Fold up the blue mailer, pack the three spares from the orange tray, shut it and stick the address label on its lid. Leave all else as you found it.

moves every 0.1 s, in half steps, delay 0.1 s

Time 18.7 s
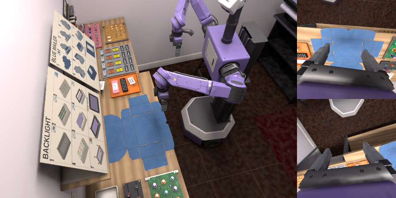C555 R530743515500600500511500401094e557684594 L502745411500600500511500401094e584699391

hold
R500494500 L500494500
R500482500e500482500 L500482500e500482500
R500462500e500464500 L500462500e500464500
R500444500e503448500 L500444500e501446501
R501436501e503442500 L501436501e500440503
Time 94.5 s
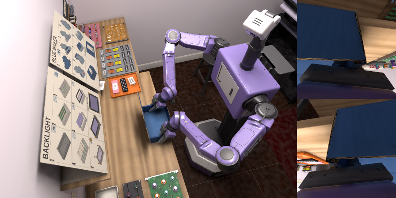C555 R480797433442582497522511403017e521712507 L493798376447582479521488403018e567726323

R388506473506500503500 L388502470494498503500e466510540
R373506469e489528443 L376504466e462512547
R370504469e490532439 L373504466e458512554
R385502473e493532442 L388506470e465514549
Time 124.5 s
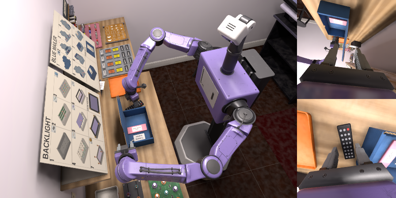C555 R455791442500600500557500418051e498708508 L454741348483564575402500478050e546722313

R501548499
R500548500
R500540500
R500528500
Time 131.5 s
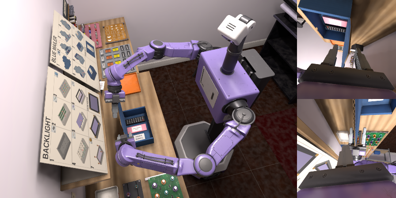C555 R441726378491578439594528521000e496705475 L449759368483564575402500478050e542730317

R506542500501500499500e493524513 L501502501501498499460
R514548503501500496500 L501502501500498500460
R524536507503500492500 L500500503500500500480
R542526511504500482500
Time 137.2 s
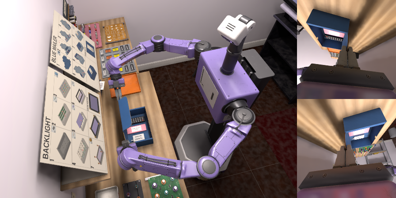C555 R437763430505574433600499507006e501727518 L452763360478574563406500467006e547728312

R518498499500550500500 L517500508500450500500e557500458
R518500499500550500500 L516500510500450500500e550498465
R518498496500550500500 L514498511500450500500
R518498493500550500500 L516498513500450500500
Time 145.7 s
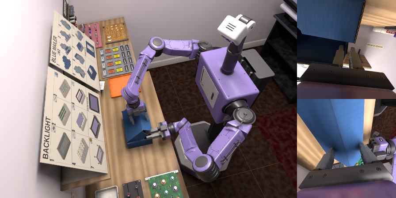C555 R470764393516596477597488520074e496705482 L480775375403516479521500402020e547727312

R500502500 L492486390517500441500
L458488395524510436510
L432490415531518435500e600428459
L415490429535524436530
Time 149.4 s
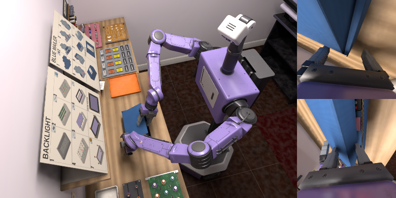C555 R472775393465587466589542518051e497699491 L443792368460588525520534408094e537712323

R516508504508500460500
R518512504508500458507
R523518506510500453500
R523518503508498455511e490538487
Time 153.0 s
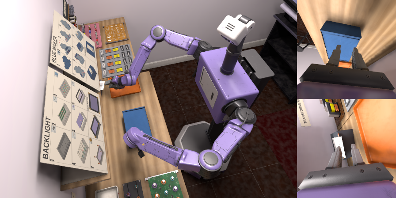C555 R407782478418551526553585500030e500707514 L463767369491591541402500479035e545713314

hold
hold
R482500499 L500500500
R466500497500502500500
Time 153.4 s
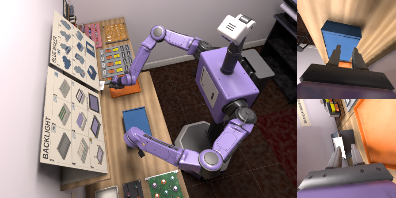C555 R406782478418551526553585500030e500707513 L463767369491591541402500478035e545713314

R453498499
R453498499
R460498500
R472496500
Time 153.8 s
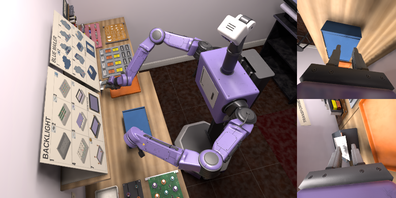C555 R399782478419551527553585499030e498708509 L463767369491591541402500478035e545713314

R483492500
R493490499500500500488
R497490500
R500492500500500500471
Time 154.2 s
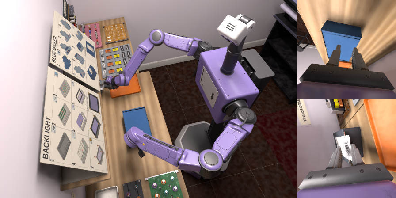C555 R397781478419551527553585499018e498708508 L463767369491591541402500478035e545713314

hold
R503500500
R508492500e504498513
R514478500
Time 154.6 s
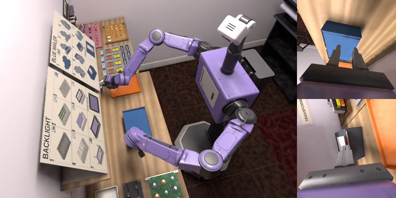C555 R397780478418551527553585499000e498708508 L463767369491591541402500478035e545713314

R525456500499500493500
R535438499500500489500
R542424500500500483500
R545426500500500483500
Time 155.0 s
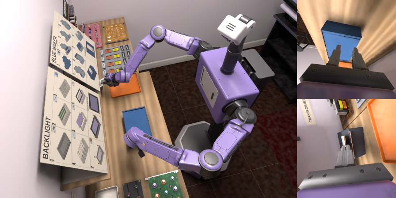C555 R402771478421555527557582499000e501702512 L463767369491591541402500478035e545713314

R534444500500500486500
R521468499
R508488500
hold
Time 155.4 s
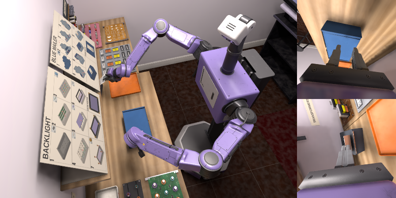C555 R406764478424560526562579499000e504697515 L463767369491591541402500478035e545713314

hold
R547480496500500497500e518488527
R591462486500500494500e535472544
R620454456500494494500e540460540
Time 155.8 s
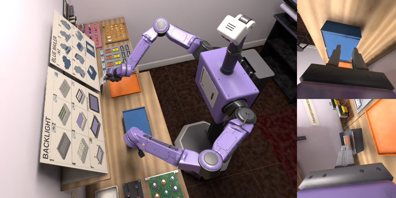C555 R414761476425561526563578499000e506696519 L463767369491591541402501478035e545713314

R623462425499490496500e528460514
R615476397500486497500e510464484
R603488380501484499500e496466459
R596494370501484499500e489466441
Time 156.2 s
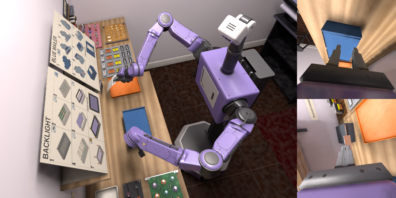C555 R430757463424562521564577503000e509689519 L463766369491591541402500478035e545713314

R593494367501484499500e486466426
R595494366500484500500e486466418
R593496367500482500500e489468409
R588500364500484500500e489474398
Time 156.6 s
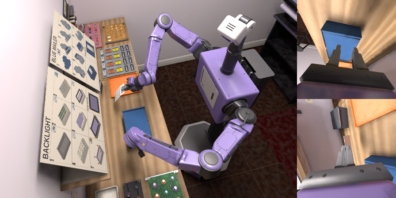C555 R445756441423562514563577509000e507684506 L463766369491591541402500478035e545713314

R581504360500486500500e492480387
R571508356e493490371
R564512352e497500361
R555516349e503512356
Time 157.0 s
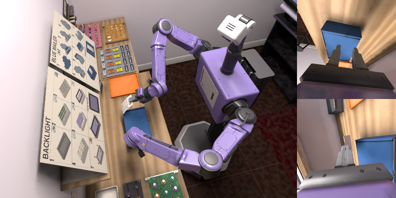C555 R458757416422562510562577513000e505681486 L463767369491591541402500478035e545713314

R550518354499498499500e509522364
R535514394
hold
hold
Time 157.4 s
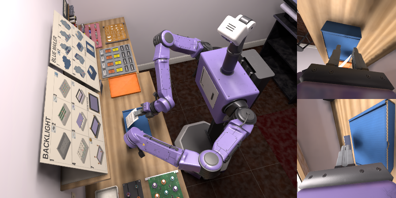C555 R464759399422562510563577513000e507684468 L463767369491591541402500478035e545713314

R500500497
hold
hold
R499520499 L492504534
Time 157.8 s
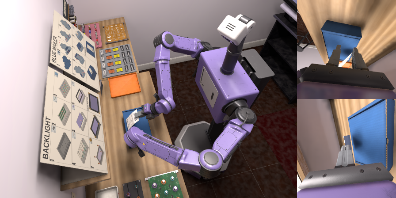C555 R464759399422562509563577513000e507684467 L463767369491591541402500478035e545713314

R500540500 L482508572
R510552504 L473512603
R523552508e494518486 L469514613e448504561
R530550510 L470518615e448506566
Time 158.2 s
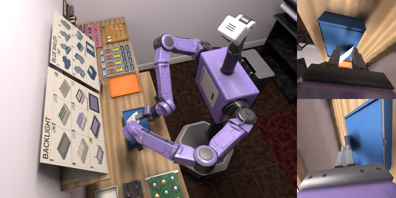C555 R465766399422562509563577513000e506687465 L459768382492591541402501479035e538713321

R534552508 L473524609e448514569
R531558506 L477544591e460518559
R525564506 L483564568e470528547
R516550504 L490566538e482534527
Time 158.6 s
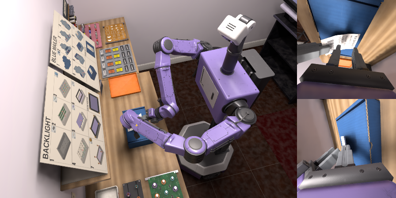C555 R470775401422562509563577513000e506690462 L455774398492591541402501479035e531716331

L494552517
L500536506
L501524501
L500514500
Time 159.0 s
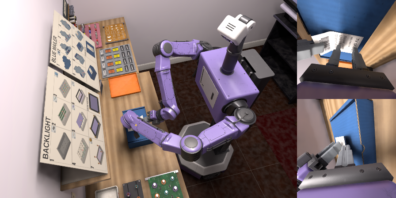C555 R471779401422562509563577513000e505692460 L455782400491591541402501479035e530719333

R501500499500498500514 L500508500
R503500500
R506498500
R518496504
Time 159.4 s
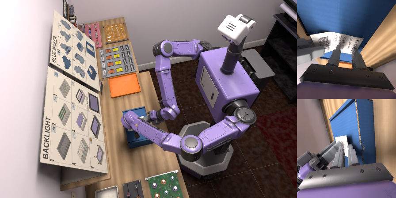C555 R472779401422562509562577514014e505692460 L455782400491591541402500478035e530719333

R533496507
R544496510
R549494513 L500504500
R549478527e514470508 L504496501
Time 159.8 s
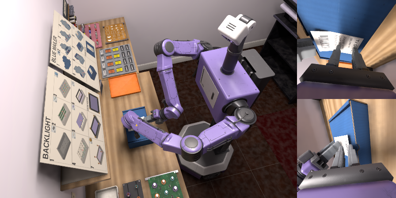C555 R478778402422562508562577514014e507689459 L455782400491591541402500478035e530720333

R545464545500500497508e511458534 L513486501
R524460569494498492500e493458586 L530486507
R504466592487494482508e480468639 L541490510
R486474607482490476500e476484685 L538506510
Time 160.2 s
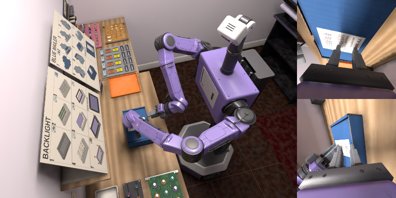C555 R483773411424565506565575513031e507683470 L458780401491591541402500478035e531718331

R476478615479488473508e486502712 L521516507
R473482615479486473500e506520723 L513506504500500500500
R473480609477488475510e528536723 L514492503
R473476600475494475500e549548705 L528486506
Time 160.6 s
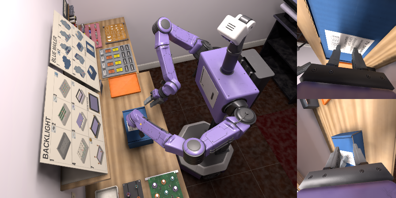C555 R478769432437577490576564509049e506684505 L462781402491591541402500478035e532717328

R472474591475502475511e561556680 L540492508
R469470582472510475500 L535506507
R466470576472514475510 L521518504
R462468572470516473500
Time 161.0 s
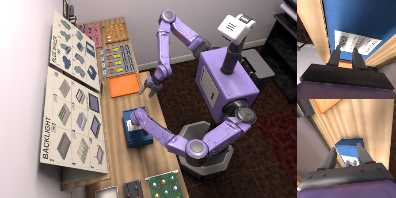C555 R474765444446582481584554498069e517693532 L467781403491591541402500478035e534716326

R463470568472516475500
R473478549479512482500 L500504500
hold
hold
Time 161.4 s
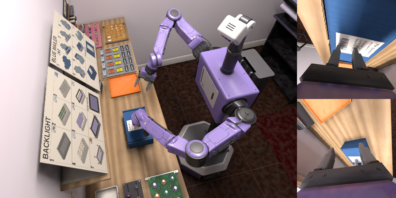C555 R469761453454585474589543486069e525701544 L467782403491591541402500478035e534717326

hold
hold
hold
L508460475500500500505
L520420446500500500515
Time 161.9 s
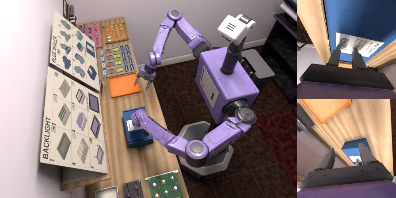C555 R469761453455585474589543485069e525701544 L467782403491591541402500478035e535716325

L534400404e565458429
L548412373500500500510e585470415
L557426353e602482410
L558434346500500497510e606490417
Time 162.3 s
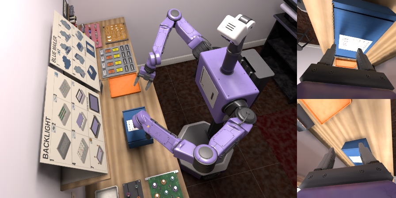C555 R469761453455585474589543485069e525701544 L473768388490591541402499478060e547710313

L558438343e612494425
L557442350e603498439
L541456391
L524476439
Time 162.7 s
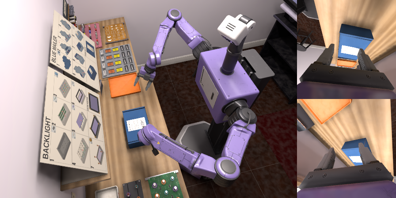C555 R469761453455585474589543485069e525701544 L482759363490591541403500477070e563710302

hold
hold
R499500501
hold
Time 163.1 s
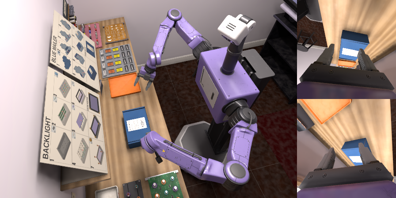C555 R468761453455585474589543485069e525701544 L483757359491591541402500478070e565710301

hold
hold
hold
hold
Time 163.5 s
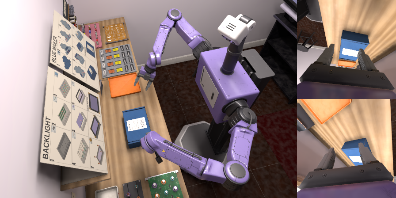C555 R469761453455585474589543485069e525701544 L484757358491591541402501478070e565710301

hold
hold
hold
hold
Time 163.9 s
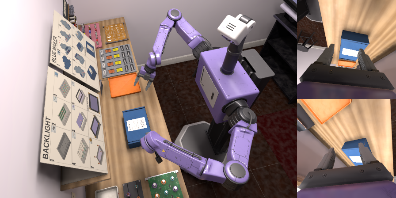C555 R469761453455585474589543485069e525701544 L484757358491591541402501478070e565710301

hold
hold
hold
hold
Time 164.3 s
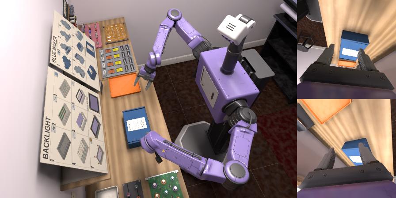C555 R469761453455585474589543485069e525701544 L483757359491591541402501478070e565710301

done
